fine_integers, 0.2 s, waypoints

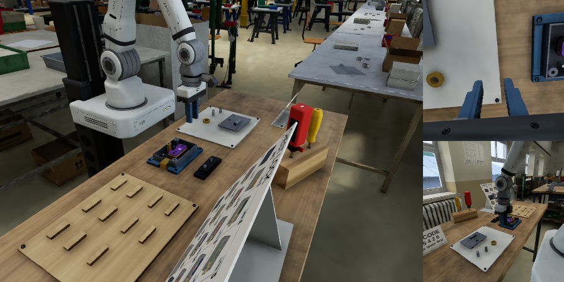R 377 -5 66, 1 -1 -100, -1 -100 1, 28. Base. Camera 843 -729 490, -40 75 -52, 87 48 2
37685,-465,6591,31330,-126,217,2839,0,0,0

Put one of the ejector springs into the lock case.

37372,6524,6573,31389,-126,116,2839,-3,0,0
